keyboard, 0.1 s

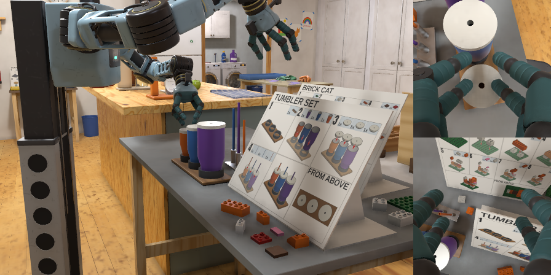R 192 9 1158, 47 80 38, 62 0 -78, 84, tips 19 -50 131, 19 51 131, -19 50 131, -19 -50 131. L -61 227 1355, 13 77 -63, -98 0 -21, 21, tips 18 19 131, 19 -19 131, -19 -19 131, -19 19 131. Base. Camera 386, 0 21 98, 100 1 0

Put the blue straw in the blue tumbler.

L> d2 r9 w2 q1 z2
